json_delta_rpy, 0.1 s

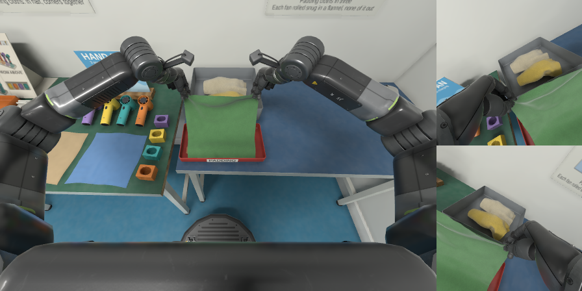R 549 -139 992, 0 21 -98, 100 -1 0, 0, tips 17 50 124, 24 56 127, 5 35 117, -10 42 56, -22 42 51. L 549 122 991, 0 -21 -98, -100 0 0, 0, tips 17 -49 122, 26 -53 126, 5 -36 118, -10 -43 56, -22 -42 51. Base. Head 0 55. Camera 83 0 1373, 54 0 -84, 0 -100 0

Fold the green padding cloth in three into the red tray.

{"right": {"position": {"x": 6.2, "y": -0.6, "z": -4.3}}, "left": {"position": {"x": 6.0, "y": 0.0, "z": -4.9}}}
